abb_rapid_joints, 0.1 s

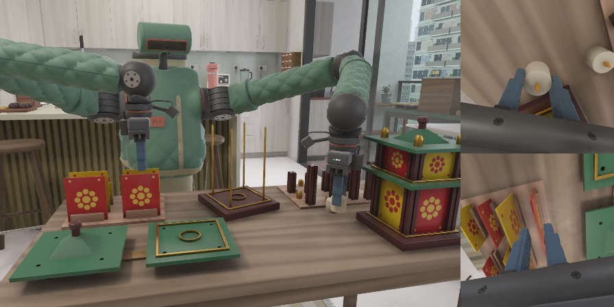R joints 115 41 -107 117 -74 81 -14, 665 -107 908, 0 0 -100, 100 -6 0, 20. L joints 117 48 -125 94 107 -75 82, 837 350 838, 0 -1 -100, -69 72 0, 35. Torso joints 459. Camera 1490 -108 1115, -94 26 -22, 27 96 1
T_ROB_R: MoveAbsJ [114.6,40.8,-106.8,116.9,-74.2,81.5,-14.4], vmax, fine, tool0;
T_ROB_R: g_MoveTo 19.7;
T_ROB_L: MoveAbsJ [116.8,48.0,-124.5,94.0,107.0,-75.0,82.3], vmax, fine, tool0;
T_ROB_L: g_MoveTo 34.7;
Set_torso [459.2];

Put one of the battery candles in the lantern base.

T_ROB_R: MoveAbsJ [115.1,40.7,-107.4,117.0,-73.9,81.0,-14.5], vmax, fine, tool0;
T_ROB_L: MoveAbsJ [120.1,48.1,-123.2,95.1,108.6,-78.6,81.4], vmax, fine, tool0;
T_ROB_L: g_MoveTo 0.3;
